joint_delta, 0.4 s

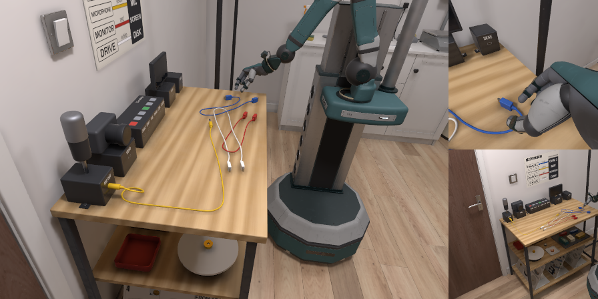R joints 98 10 141 -19 60, 31 -472 57, 46 -46 -76, -78 -61 -11, 16, tips 15 26 124, 16 69 125, 6 43 74. Torso joints 480. Base. Camera 1232 -415 525, -83 -8 -55, -12 99 5

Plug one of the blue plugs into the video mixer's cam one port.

R504626527178502498t500500500i499499500m500500499 B500500500
